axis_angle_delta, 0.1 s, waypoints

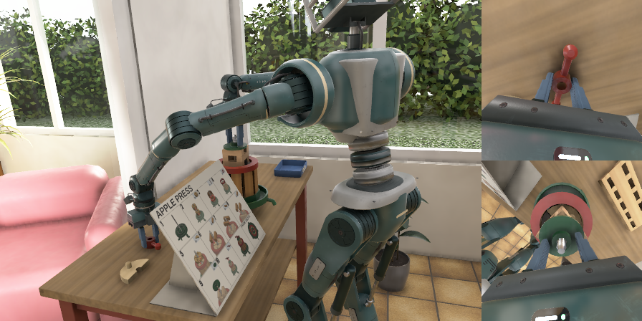R 434 138 284, 0 1 -100, 100 -1 0, 50. L 453 513 19, -1 0 -100, -2 -100 0, 34. Base. Camera -655 1003 648, 74 -60 -30, -65 -76 -6

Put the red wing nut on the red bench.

right position: 0.0 0.0 0.1; gripper: 0.6
left rotation: 0.58 -0.76 -0.30 0.5; gripper: 4.8
base: 0.0 0.0 0.0
